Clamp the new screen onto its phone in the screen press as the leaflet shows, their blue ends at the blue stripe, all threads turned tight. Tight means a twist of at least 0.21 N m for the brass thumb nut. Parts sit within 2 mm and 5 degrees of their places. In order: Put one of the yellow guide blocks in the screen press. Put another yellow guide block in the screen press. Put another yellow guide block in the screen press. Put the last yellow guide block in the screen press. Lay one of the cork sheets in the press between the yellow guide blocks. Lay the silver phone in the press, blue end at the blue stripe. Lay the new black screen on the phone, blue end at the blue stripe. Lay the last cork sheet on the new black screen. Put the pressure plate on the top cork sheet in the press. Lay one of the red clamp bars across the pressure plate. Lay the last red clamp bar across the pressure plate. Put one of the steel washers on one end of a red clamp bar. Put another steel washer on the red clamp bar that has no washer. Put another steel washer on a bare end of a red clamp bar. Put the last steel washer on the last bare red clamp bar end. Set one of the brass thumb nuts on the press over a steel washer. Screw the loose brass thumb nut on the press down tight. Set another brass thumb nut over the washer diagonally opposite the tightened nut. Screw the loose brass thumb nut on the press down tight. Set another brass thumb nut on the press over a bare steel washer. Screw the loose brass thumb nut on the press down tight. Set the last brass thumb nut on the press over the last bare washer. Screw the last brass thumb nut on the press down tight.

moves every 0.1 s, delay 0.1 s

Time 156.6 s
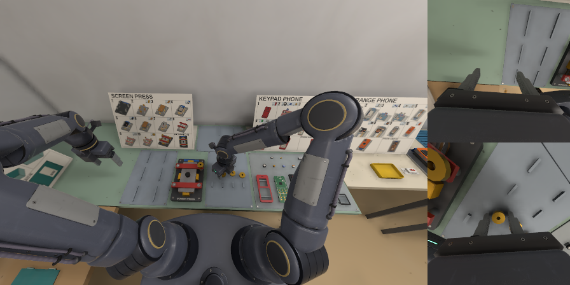C552 R514664326500600500573500568040e564550303 L392633323500600499600500496082e420535262

R500499499500500500493
hold
hold
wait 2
R501499499500500501493
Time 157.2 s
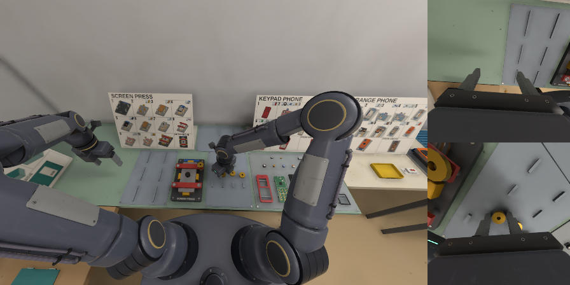C552 R513664326500600500573500569033e563550303 L392633323500600499600500496082e420535262

hold
R501500499500500500493
hold
hold
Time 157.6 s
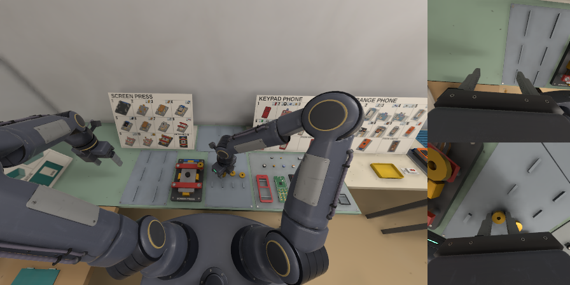C552 R514664326500600500573500569029e564550303 L392633323500600499600500496082e420535262

R501493499
R501481499
R495470498500494500500
R484463495500483500500e507493490
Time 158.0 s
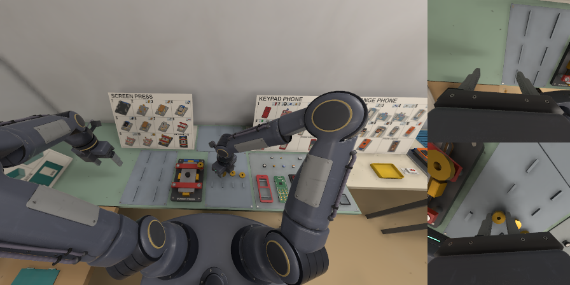C552 R514661326500600500573500568029e565548301 L392633323500600499600500496082e420535262

R473467492500471500500
R463481488500460500500
R457493486500453500500
R456498486500452500500
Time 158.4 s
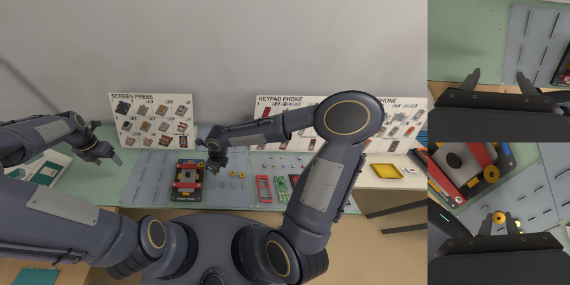C552 R503649323500600500540500592029e564547300 L392633323500600499600500496082e420535262

R456499486500453501500
R456500486500453501500
R457500486500453500500e470521519
R457499486501453500500e468522517
